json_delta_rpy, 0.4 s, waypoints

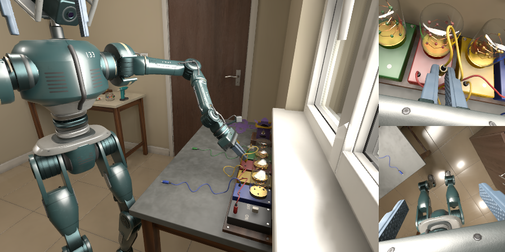R 399 -118 543, 0 0 -100, 0 -100 0, 110. L 553 434 87, 66 27 -70, 38 -92 0, 11. Base. Camera 897 -258 508, -64 68 -36, 73 68 -1

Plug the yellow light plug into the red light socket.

{"right": {"position": {"x": 0.1, "y": 0.2, "z": -0.2}}, "left": {"position": {"x": 0.0, "y": -0.9, "z": -11.4}, "grip": 0.00}}
